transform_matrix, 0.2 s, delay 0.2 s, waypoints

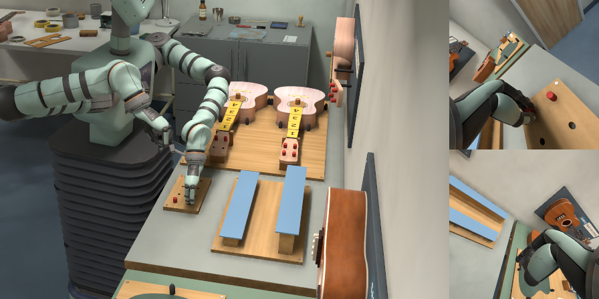R 381 -434 287, 0 1 -100, 97 -25 0, 0, tips 17 37 67, 15 39 104, 5 37 62. L 393 -263 19, 0 0 -100, -30 95 0, 7, tips 13 -26 105, 21 -45 106, 6 -47 106. Base. Camera 893 -1485 934, -27 83 -49, 95 32 2
right matrix: 0.251 0.968 0.002 0.381 0.968 -0.251 0.005 -0.434 0.006 0.000 -1.000 0.287; gripper: 0.000; thumb: 0.017 0.037 0.067; index: 0.015 0.039 0.104; middle: 0.005 0.037 0.062
left matrix: -0.955 -0.298 -0.001 0.393 -0.298 0.955 -0.001 -0.263 0.002 0.000 -1.000 0.019; gripper: 0.007; thumb: 0.013 -0.026 0.105; index: 0.021 -0.045 0.106; middle: 0.006 -0.047 0.106
base: 0.000 0.000 0.000

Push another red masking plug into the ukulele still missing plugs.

right matrix: 0.251 0.968 0.002 0.381 0.968 -0.251 0.005 -0.434 0.005 0.000 -1.000 0.287; index: 0.014 0.041 0.104
left matrix: -0.955 -0.298 -0.001 0.395 -0.298 0.955 0.000 -0.259 0.001 0.000 -1.000 0.048; gripper: 0.000; thumb: 0.014 -0.035 0.101; index: 0.019 -0.042 0.103; middle: 0.004 -0.043 0.103
base: 0.000 0.001 0.000
